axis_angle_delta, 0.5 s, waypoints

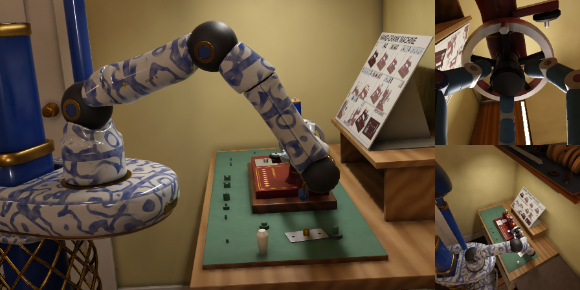R 473 280 177, -38 93 0, -69 -28 67, 41, tips 0 -28 146, 25 15 146, -25 13 147. Base. Camera 796 -922 482, -41 88 -23, 91 40 -7

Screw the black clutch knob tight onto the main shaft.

position: 0.0 -0.1 0.0; rotation: 0.38 -0.92 0.00 57.0; gripper: 4.4; thumb: 0.0 -0.1 0.0; index: 0.1 0.0 0.1; middle: -0.1 0.1 0.0
base: 0.0 0.0 0.0
